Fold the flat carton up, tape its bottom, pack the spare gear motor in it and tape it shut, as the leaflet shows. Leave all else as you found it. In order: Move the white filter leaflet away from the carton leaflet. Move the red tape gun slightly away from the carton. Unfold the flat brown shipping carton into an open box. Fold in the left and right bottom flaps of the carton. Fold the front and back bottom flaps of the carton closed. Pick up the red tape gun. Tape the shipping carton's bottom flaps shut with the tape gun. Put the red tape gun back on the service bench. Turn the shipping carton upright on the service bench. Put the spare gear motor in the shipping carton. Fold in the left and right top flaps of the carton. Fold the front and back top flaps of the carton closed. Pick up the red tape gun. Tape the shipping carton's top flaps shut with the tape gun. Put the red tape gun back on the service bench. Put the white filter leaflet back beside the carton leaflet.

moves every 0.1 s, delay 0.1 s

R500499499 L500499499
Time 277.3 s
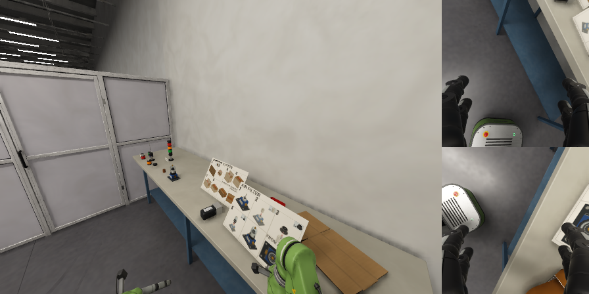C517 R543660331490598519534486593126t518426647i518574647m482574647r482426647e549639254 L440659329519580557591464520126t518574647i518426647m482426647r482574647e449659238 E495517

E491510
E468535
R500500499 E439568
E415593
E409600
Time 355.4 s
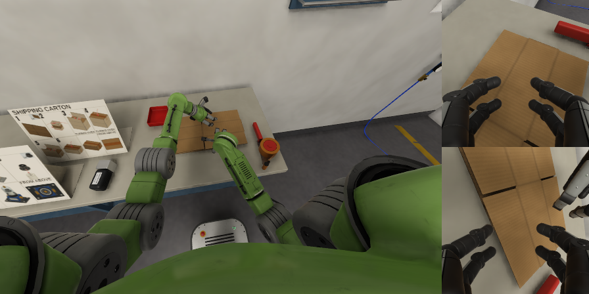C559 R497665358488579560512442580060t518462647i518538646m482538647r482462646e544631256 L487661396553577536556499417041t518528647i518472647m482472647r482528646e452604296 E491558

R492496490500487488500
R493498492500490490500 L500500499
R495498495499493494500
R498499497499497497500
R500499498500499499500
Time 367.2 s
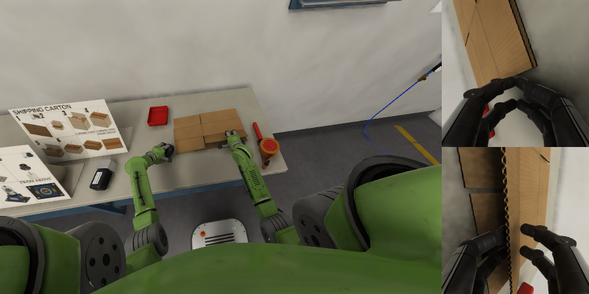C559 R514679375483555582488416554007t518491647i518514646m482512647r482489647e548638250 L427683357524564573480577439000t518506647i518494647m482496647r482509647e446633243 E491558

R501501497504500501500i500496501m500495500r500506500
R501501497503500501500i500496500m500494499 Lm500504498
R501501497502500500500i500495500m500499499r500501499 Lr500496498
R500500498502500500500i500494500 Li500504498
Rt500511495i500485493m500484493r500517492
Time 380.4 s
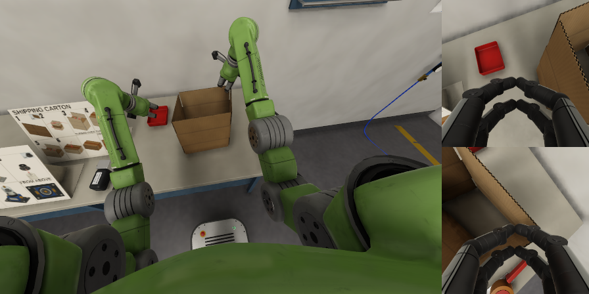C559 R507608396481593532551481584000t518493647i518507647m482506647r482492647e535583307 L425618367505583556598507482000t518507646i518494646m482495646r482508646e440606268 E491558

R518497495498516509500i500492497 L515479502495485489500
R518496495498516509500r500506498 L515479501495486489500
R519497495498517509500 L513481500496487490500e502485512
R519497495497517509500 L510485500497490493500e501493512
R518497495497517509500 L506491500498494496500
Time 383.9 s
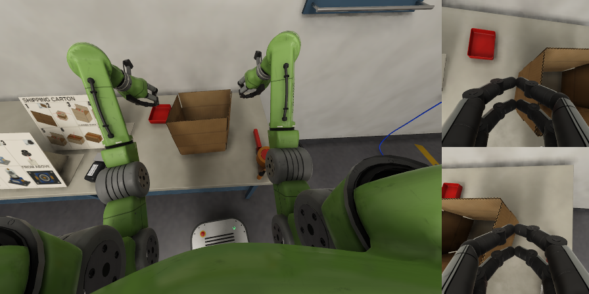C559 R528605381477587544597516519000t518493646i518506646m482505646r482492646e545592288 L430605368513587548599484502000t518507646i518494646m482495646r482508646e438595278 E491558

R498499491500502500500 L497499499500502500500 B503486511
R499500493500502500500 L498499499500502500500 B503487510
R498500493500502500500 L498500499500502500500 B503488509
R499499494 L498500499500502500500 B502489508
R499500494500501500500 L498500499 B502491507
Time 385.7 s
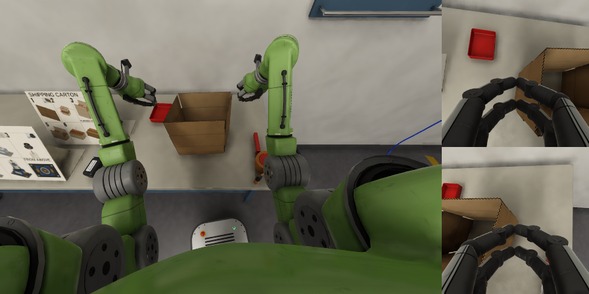C559 R527605376479587545598516513000t518493646i518506646m482505646r482492646e545596286 L428605369516587547599484497000t518507646i518494646m482495646r482508646e437595279 E491558

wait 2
R499504499 L502504499
R496511499 L504510498
R493521500 L507519498
R490527501 L509525498
R487530501 L512529497500501500500
R484526502 L514527496
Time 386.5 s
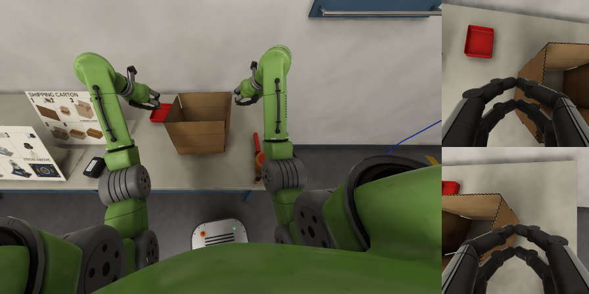C559 R524613377479587545598516513000t518493646i518506646m482505646r482492645e544601284 L431612369516587547599484497000t518507646i518494646m482495646r482508646e438599277 E491558

R479517504500499500500 L519518495500500500500
R474509505500498500500 L524510493500498500500
R469504506501496500500r500503499 L528505492500497500500
R467505506501495500500 L531504491500496500500
R468507505501495500500 L533506493500495500500
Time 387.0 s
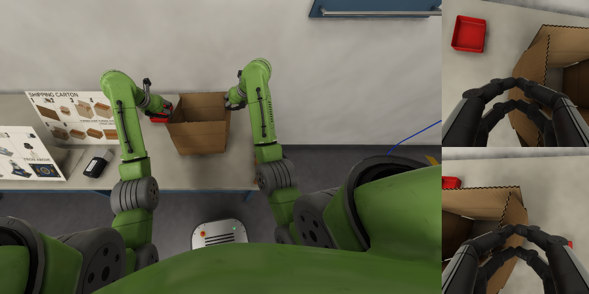C559 R511621380478587544597516517000t518493646i518506646m482506646r482494645e539604286 L442621366515587547599484499000t518507646i518494646m482495646r482507646e445606270 E491558

R470510502500495501500 L533508495500495500500r500499499
R473514499500496501500 L530512497500495499500
R477517498501497501500 L527515499500496499500t500498498m500504498
R482521497 L522520501
R486523497500499500500m500495498r500499500 L517522502500499500500r500501500
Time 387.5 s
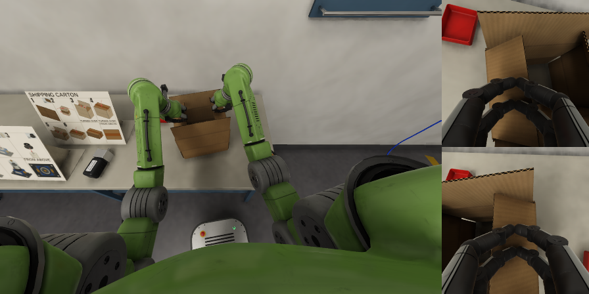C559 R498627381475587543596516524000t518493646i518506646m482507646r482495644e535605288 L456626364511587548598484506000t518507646i518494646m482493646r482505644e450609267 E491558

R490525497i500496499m500495498 L512523502
R493526498499500499500 L509524502
R496527498498501498500 L504524504499499500500
R499528499496502496500 L501524506497499501500t500497499
R502529499494503494500 L499524510495499503500
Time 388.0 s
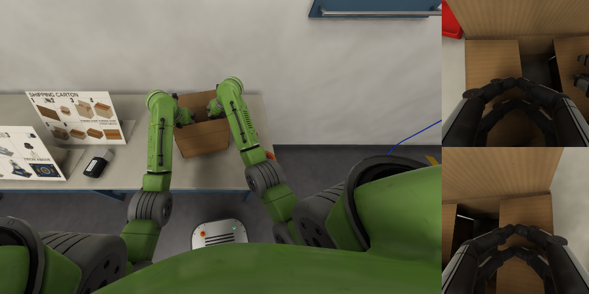C559 R493639380476588541596515524000t518493646i518506646m482505645r482492645e534610287 L461637366510587548598484508000t518507645i518494646m482495645r482508645e452614266 E491558

R503529500494503493500 L497523514494498504500m500502500
R504529501494503493500 L496523516494498504500
R504528503495502494500 L495522515494498504500
R505526504496502494500 L495523512494498504500
R505524504497502495500r500503499 L496522509495498504500
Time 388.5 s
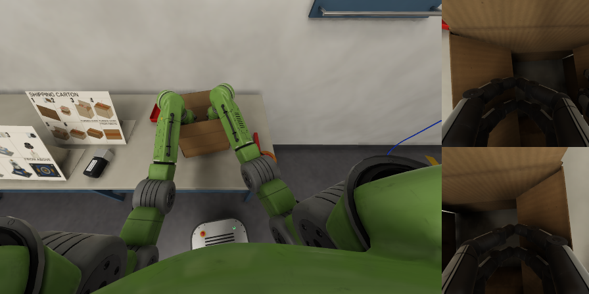C559 R494652381488593534598506519000t518493646i518506646m482503645r482491646e531609290 L460648373504592539599491512000t518507646i518494646m482497645r482510646e453612275 E491558

R504518504498502496500 L496521506496498504500
R504513503499501498500m500499499 L495522504497498504500
Rr500503499 L495518503498499503500m500500499
L497512501499499502500
Ri500498498r500503499 L498504500
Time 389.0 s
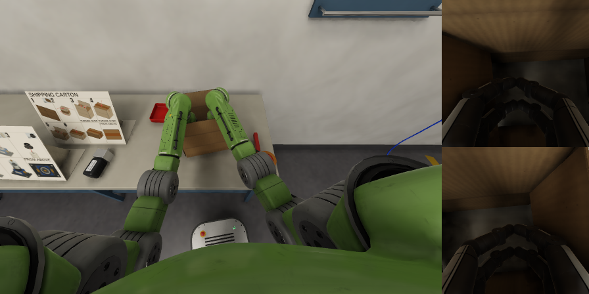C559 R495659382495595531599499516000t518492646i518505646m482505645r482491645e529610293 L458658376495595531599500516000t518507646i518494646m482497645r482510646e454612281 E491558

Rt500502498 L499502499500500499500
R503495498r500503499
R502488496500500502500m500497499 L499499498
R500476495501499505500t500502499i500498499 L499494497501501499500
R500466493502498507500 L500486496502501498500
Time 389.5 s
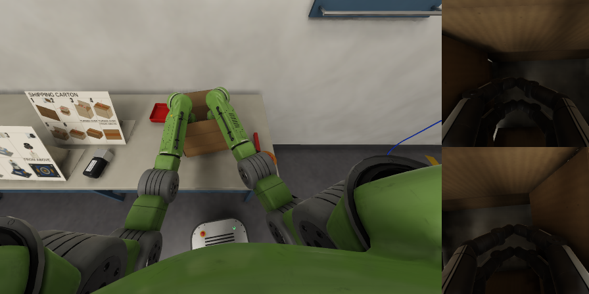C559 R495657382494595531599500516000t518492645i518505646m482504645r482491645e529609292 L458660376495595530599500516000t518507646i518494646m482497645r482510646e454612281 E491558

R501456494502497509500 L502474495503501496500
R501451495502496510500 L504464493504502495500e497496495
R502446497502495512500 L503456490505503493500e495495493
R502446498502494514500m500498499 L502450489506504490500m500502500
R502445501502494514500 L501446488506505488500
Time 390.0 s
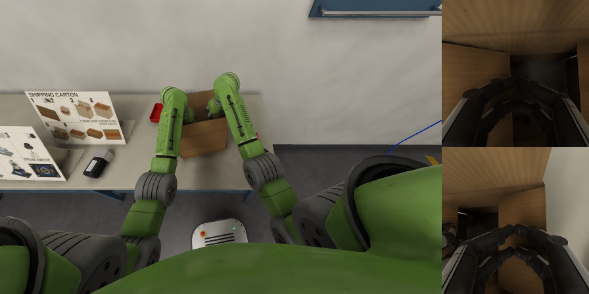C559 R494637380478591534596515522000t518492645i518505646m482504645r482491646e533604290 L460647373502593535599493513000t518507646i518494646m482496645r482509646e453611277 E491558

R500448503501495513500t500496501i500503501m500504501r500497501 L501445487506506488500
R492456512500495512500t500499501i500502501m500503501r500499501 L501444486506506488500t500504501i500496501m500497501r500503501
R483467522498495511500m500502501r500500501 L503447484506506488500t500501501i500498501r500500501
R475479533497496510500i500500501m500500501 L510457477504506488500m500498501e494492489
R469485540496496509500t500502500i500499500m500499500r500503500 L518468470503505489500i500501500r500498500
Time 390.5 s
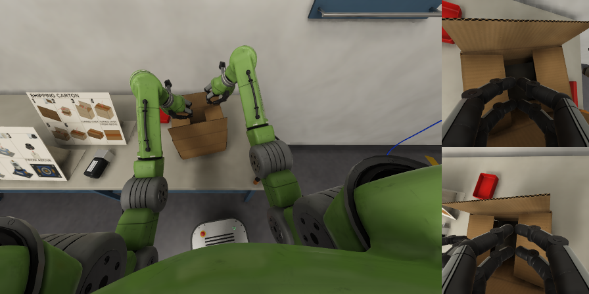C559 R490614385455584531588535531001t518491646i518507647m482507646r482490647e536594297 L461620368524586545596472502001t518509646i518492646m482494646r482511646e449605273 E491558

R467490541495496508500t500503500i500498500m500498500r500503500 L526479462501504490500t500498500m500501500r500497500
R469489539496497508500r500504500 L532485457500504491500t500498500i500502500r500496500
R476492528498498506500t500504498i500492496m500493496r500507496 L534489455499505492500t500498500i500499500m500499500r500496500
R485493518499499504500t500517490i500473483m500474484r500526484 L532490457499505492500t500489494i500517491m500517491r500483491
R493497508t500521487i500468478m500468479r500531479 L525492466499503494500t500477485i500534477m500534477r500467477
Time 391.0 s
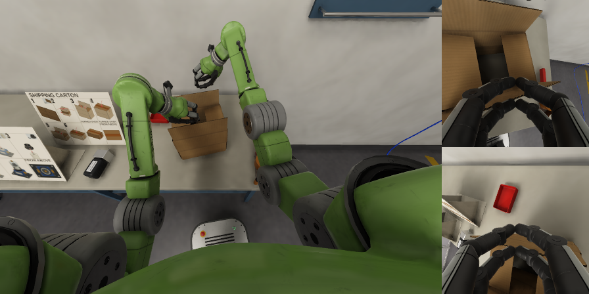C559 R475608404443579521580550533000t518493646i518506647m482506646r482493647e530577317 L475610349541579545590457495000t518507647i518492647m482493647r482507647e450606258 E491558

R498499502501501501500t500514492i500478487m500478488r500521488 L517494477499502496500t500475482i500537472m500538471r500464472
Rt500506497i500488495m500489495r500511495 L509497489499502497500t500482488i500528481m500529480r500473481
Rt500499500i500498499m500499499r500501499e498516505 Lt500489493i500519489m500520488r500482489e500514514
R500500500t500499500 Lt500496497i500509495m500510494r500492495
L500499500t500502500i500499500m500501499r500501499
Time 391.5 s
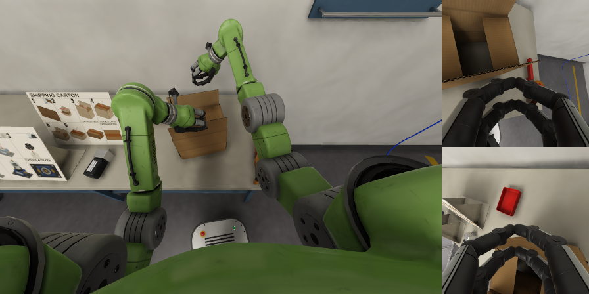C559 R473607407441578521579551533000t518493645i518505646m482505646r482493646e529575321 L482607339548577543587451492000t518505644i518495645m482496645r482505645e451610255 E491558

Rr500502499 Lt500502500
Rt500501499 Lm500501500
Li500501500
R501498497 L501499497t500488493i500518490m500518489r500482490
Lt500476485i500533476m500533475r500467477
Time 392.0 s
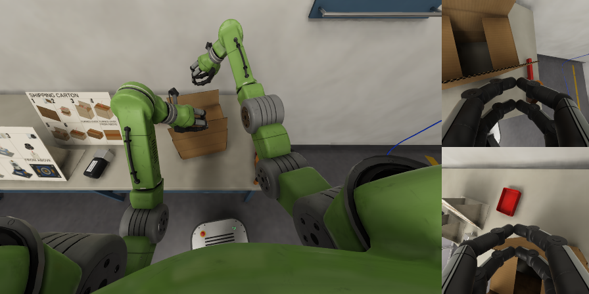C559 R473607406441578521579551533000t518491645i518505646m482506645r482493645e529576320 L482607339548577543587451492000t518508645i518494645m482494645r482508645e451612256 E491558

R501499498 Lt500473481i500536469m500537468r500463470
Rr500503499 Lt500480487i500528479m500529478r500471479
Rt500502499i500497499 L500499498t500487492i500520487m500520487r500479487
Lt500494496i500511494m500511493r500488494
Lt500501500i500501499m500502499r500498499
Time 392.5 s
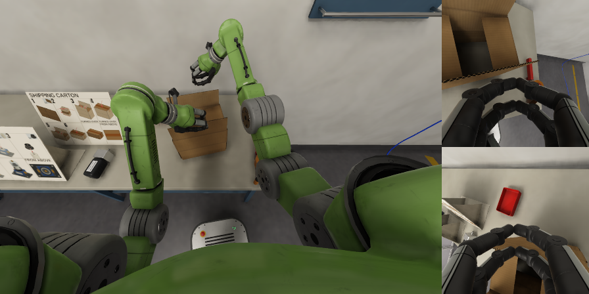C559 R473607406441578521579551533000t518492645i518505646m482506645r482493645e529576320 L483607339548577543587451492000t518506643i518496643m482496643r482506643e451612255 E491558

Rt500502500 Lt500504501i500496502m500497501r500504501
R497501499500499500500m500497499 L499503499500498500500t500504501i500496502m500497501r500504501
R493504499499498500500 L497508499500496500500t500501500i500499501m500500499r500501500
R486509499498496500500 L495516498500495500500t500486493i500520488m500520488r500480489
R481514499498494500500t500497500i500503501m500504501r500496501 L494525498500494500500t500473484i500536473m500535474r500464475
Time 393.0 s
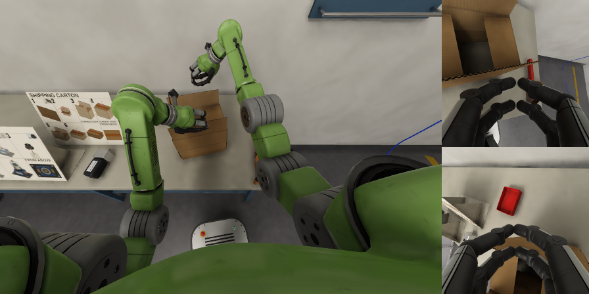C559 R472608406441578519579551534000t518492646i518505646m482506645r482493645e528576321 L482609339547577544587451494002t518510644i518492645m482493644r482510644e451613255 E491558

R483520498496494500500t500501500i500501501m500501501r500500501 L495529501500495500500t500473481i500536469m500536470r500463470e500514487
R489525496495496500500m500500501 L497528504t500480487i500529478m500528479r500470479
R497525493495499500500t500502501m500498501e497513505 L498519509t500487492i500521486m500520487r500479487e500505497
R501522490496500499500t500502501i500498500m500498500r500503500e500520500 L497510513499500500500t500494496i500512493m500511494r500488493
R504513485t500502500i500498499m500499499r500502499e502519494 L497503516498500500500t500501500i500503499m500502499r500497499
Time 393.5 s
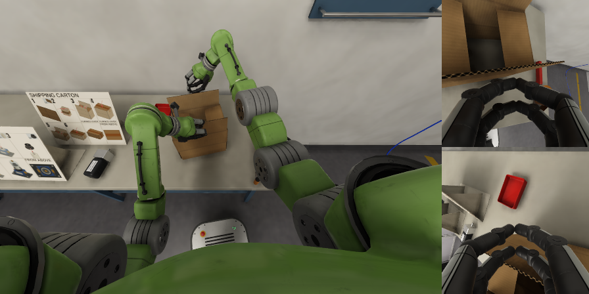C559 R465618405440579509576554536000t518492646i518507647m482507647r482492647e525575325 L480621341544577546587450500000t518505642i518496643m482497642r482506642e451619249 E491558

R505503481499500500500t500514492i500478488m500479488r500521488 L496499517498500499500t500505502i500495503m500495503r500504502e499497521
R506500479t500526483i500462473m500463474r500537474 L495500518498500499500e498498523
R506499479i500463473m500464474r500536475 L495502519498500499500e498498524
R505498480t500518489i500472481m500473482r500527483 L495505520497500499500t500492497i500509496m500512495r500488495
R505502480t500510493i500481489m500482489r500517490 L495509521497500498500t500478489i500526483m500530481r500470482
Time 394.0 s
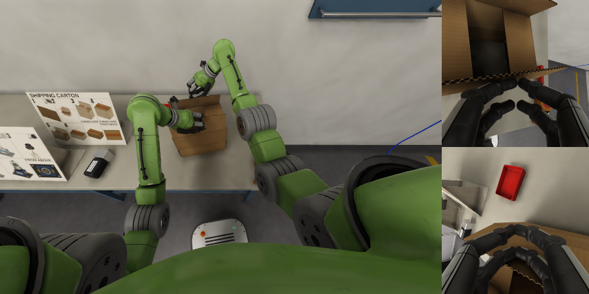C559 R467622397440580508577554534000t518495645i518504646m482505645r482495645e527585319 L477623350545578543586449501000t518511644i518495644m482492644r482510644e450617259 E491558

R505505480t500503497i500491495m500492495r500507496 L495512520497500498500t500471480i500534471m500538468r500462470
R506508480t500499499i500498499m500499499r500500499 L495515518497500499500t500477486i500525481m500529478r500471479
R505511480t500499499i500499499r500500499 L496517515497500499500t500484490i500516489m500521486r500479487
R505513481 L497518512497500499500t500491495i500507496m500512493r500488494
R504515483 L497517508497500499500t500498499i500498501m500502499r500498499
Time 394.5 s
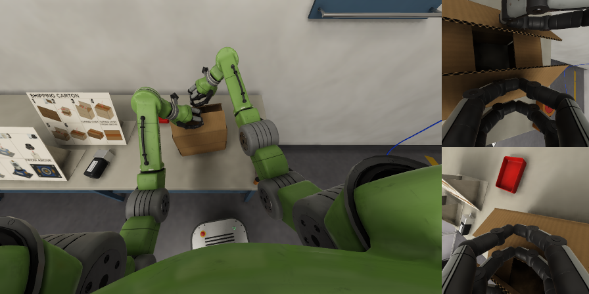C559 R470625387440580508577554535000t518491645i518504645m482505645r482492645e529594309 L475629361548579538585447504000t518509643i518499641m482496643r482506642e448615269 E491558

R503517486t500502500 L497516505497500499500t500503501i500492504m500496502r500505502
R503518488 L498514503t500502501
R502518491 L499510502
R501516493 L499506500t500498499i500495502m500502500r500498500
R501512496 Lt500483492i500515491m500520489r500478489
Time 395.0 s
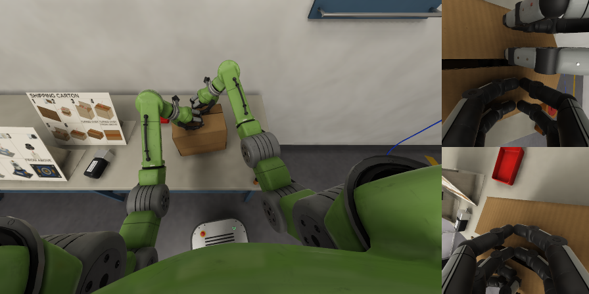C559 R471632381440580508577554534000t518491645i518505645m482504644r482491645e531599305 L474634363549580535584446505000t518512645i518497643m482494644r482510644e448616271 E491558

R500508498 L500504499499500499500t500473483i500529477m500535475r500463475
Ri500497499 Lt500475483i500528477m500533474r500465474
Lt500482489i500520486m500525483r500473483
Lt500489494i500511494m500516490r500482490
Rt500502499 Lt500495497i500502499m500507496r500491495
Lt500502501i500493504m500497501r500501501
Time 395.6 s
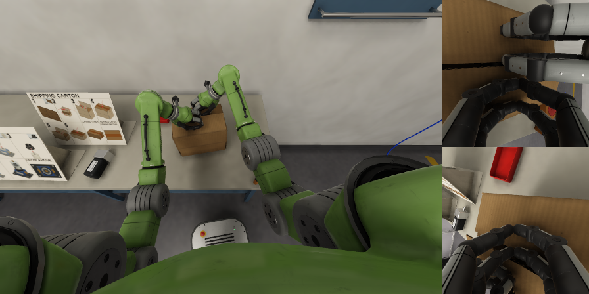C559 R471635381440580507577554534000t518491645i518505645m482504644r482491645e531601304 L474635363549580535584446506000t518509643i518499641m482497643r482507643e448616271 E491558

R500500500 L501501498t500502501i500492504m500495502r500503501
R500495501t500502500 L500497497i500493504
R500487503t500501500i500499500m500502501r500501500 L500490495t500503501i500491504m500494502r500504501
R500476507t500491502i500510502m500514503r500490502 L500479491t500518505i500476507m500480506r500519505
R502467511t500477501i500525502m500529503r500476502 L499470488t500540504i500453506m500457504r500541504
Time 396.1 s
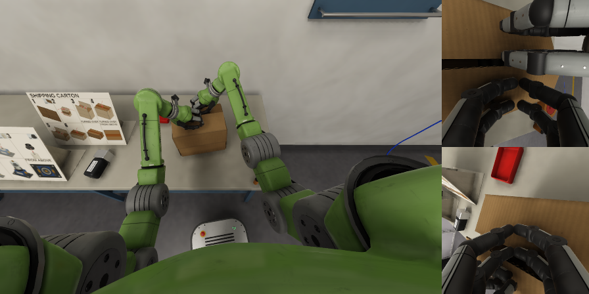C559 R471631381440580507577554534000t518491646i518505646m482505644r482491646e531599305 L474632362549580535584446506003t518513645i518495644m482491645r482512645e448615271 E491558

R505461514t500473501i500531501m500533502r500472501 L497464485t500545500i500447502m500451500r500546500
R510461514500500499500m500528500 L494463483500500501500i500455496m500465497
R518466512500501497500i500512499m500518499r500490499 L491466484501502502500t500513497i500469493m500483497r500516497
R529474508499502495500t500498499i500504499m500507499r500497499e508481512 L485472485504505504500t500502499i500481494r500505499
R542483503498504492500m500499500 L479481488507508506500i500495498m500499500r500501500
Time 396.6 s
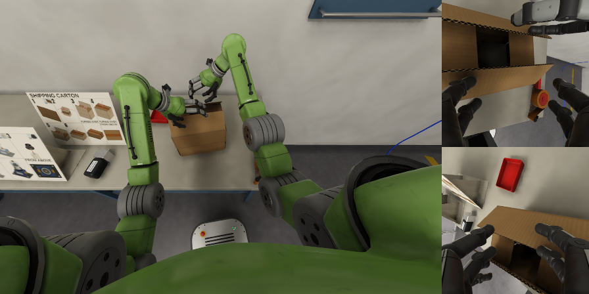C559 R479613389444582507579552533057t518463647i518536647m482542646r482462647e532584312 L470614355548580536585448502113t518560646i518432644m482440647r482560647e447606268 E491558

R551490499497504490500t500501500m500495501r500501500 L474489490509511508500t500499500i500507502
R556494497497504489500m500495500 L471493492510512509500t500499500i500510503m500501500r500499500
R556496497497505488500i500499500m500497500 L470494493510512510500i500509502
R556496497497505488500r500501500 L469495493511512510500
R556496497497504488500m500499500r500501500e515488502 L469495493511512510500m500501500r500499500e490506500
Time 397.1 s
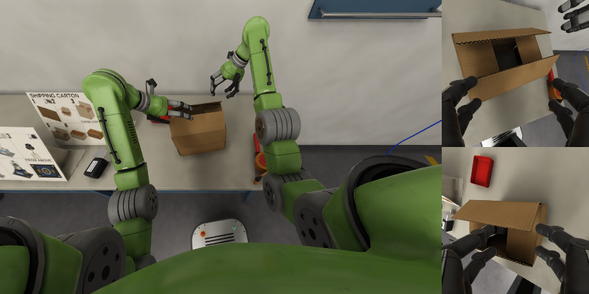C559 R503610388458591507589539525056t518464647i518536647m482537646r482463647e539579312 L456610352543580541590462479103t518559646i518440646m482441647r482559647e443606266 E491558

R556496497497504488500m500499500 L469496493511512510500t500499500i500502500r500499500
R556496498497505488500 L469495493511512510500
R556494498497505488500 L469495493511512510500
R556496497496505488500 L470496493510511509500
R556496497497505488500 L471496493510511509500
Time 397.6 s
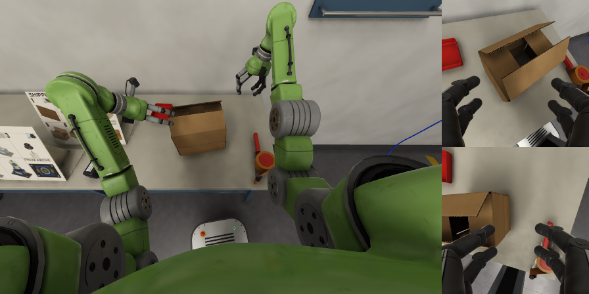C559 R536607388480598504597520514056t518464647i518536647m482536647r482464647e548570311 L439606348539578548587486452100t518558646i518442646m482441647r482559647e437607264 E491558

R555496497497505488500 L474496494509510508500
R553496497497504488500 L481497495507507506500
R547496498497504489500 L488498497504504504500
R535497498498503492500
R521498498499502495500
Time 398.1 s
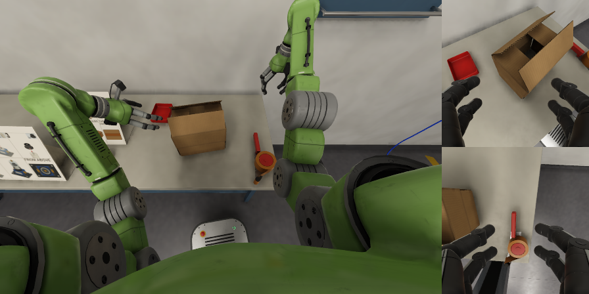C559 R560605387497600500600503507056t518464647i518536647m482536647r482464647e554567313 L430605347538576552581500442100t518558646i518442646m482441647r482559647e434608263 E491558

R510499498 L500499498500500500500
L500499498
hold
hold
hold
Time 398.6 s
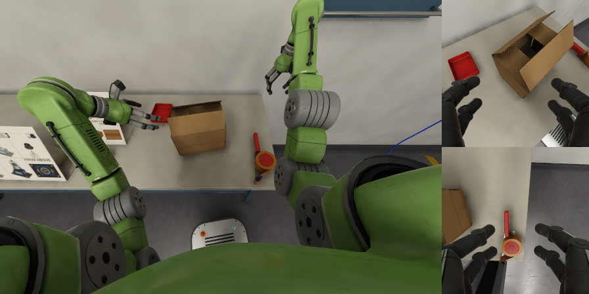C559 R564605387500600500600500506056t518464647i518536647m482536647r482464647e555566314 L430605347538577552581500442100t518558646i518442646m482441647r482559647e434608263 E491558

hold
R499500500 L500500500
hold
hold
hold
hold
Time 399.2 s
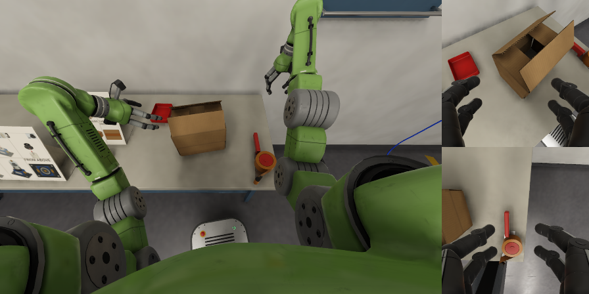C559 R563605387500600500600500506056t518464647i518536647m482536647r482464647e555566314 L430605347538577552581500442100t518558646i518442646m482441647r482559647e434608264 E491558

B495505499
B484514496
L498499497 B472526492
B464534490
B461537490
B463534490
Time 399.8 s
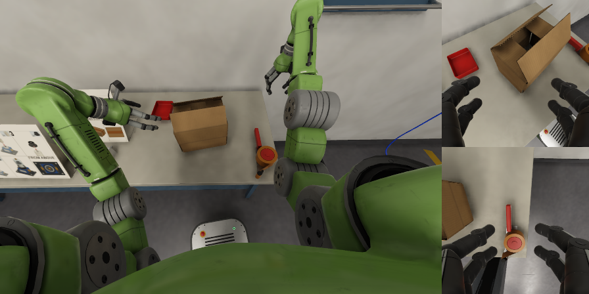C559 R562606386499600499600501506056t518464647i518536647m482536647r482464647e553566310 L429605346537577552581500442100t518558646i518442646m482441647r482559647e432608260 E491558

B471527492
B483516495
hold
hold
hold
